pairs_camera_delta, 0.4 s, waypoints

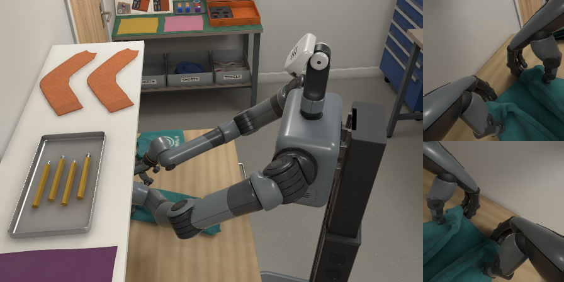R -305 193 1742, -1 84 54, -100 -5 4, 48, tips 17 14 123, 26 79 125, 6 79 125, -16 80 121. L -338 269 1652, 6 69 72, 88 30 -36, 47, tips 17 -15 123, 26 -78 125, 6 -79 125, -15 -79 121. Base. Camera 1273, -2 -77 -64

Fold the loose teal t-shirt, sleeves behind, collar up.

R: position x=+0 y=+1 z=+2 rotation rx=+0.0 ry=+0.0 rz=+0.1 grip=-10 thumb thumb_x=+0 thumb_y=+5 thumb_z=+0 index index_x=+0 index_y=-5 index_z=+0 middle middle_x=+0 middle_y=-6 middle_z=+0 ring ring_x=+0 ring_y=-7 ring_z=+0 | L: position x=+0 y=+1 z=+1 grip=-11 thumb thumb_x=+0 thumb_y=-6 thumb_z=+0 index index_x=+0 index_y=+5 index_z=+0 middle middle_x=+0 middle_y=+6 middle_z=+0 ring ring_x=+0 ring_y=+6 ring_z=+0 | base forward=+0 left=+0 turn_left=+0.0
